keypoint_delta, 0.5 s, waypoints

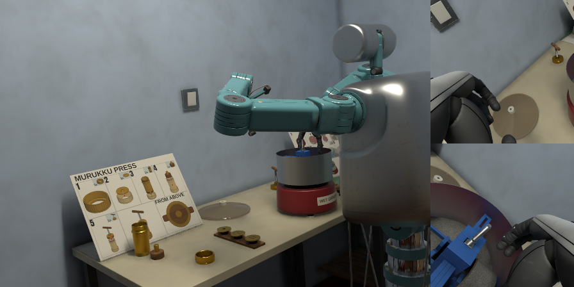R 350 303 1709, 0 100 0, -64 0 77, 67, tips 15 5 124, 24 86 126, 7 86 126. L 93 201 1517, 23 97 12, 44 0 -90, 25, tips 16 -19 106, 16 -75 108, 6 -43 74. Base. Camera 528, -1 14 99, 100 10 0

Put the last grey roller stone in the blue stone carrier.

R511451545507500492492500506t500496500i500506500m500506500 L499500500504500497500500505t500500500i500500500m500500500 B500500500
